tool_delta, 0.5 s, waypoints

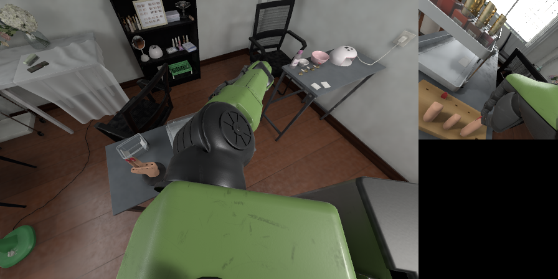R 115 625 599, -11 99 8, -95 -9 -30, 0, tips 15 41 124, 21 52 125, 7 45 62, -10 43 56. Base. Head -82 60. Camera 1489, 0 87 49, 100 0 0

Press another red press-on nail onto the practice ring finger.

R500500500499500499500t501517493i498485493m500500500r500499501 B500500500 E501500
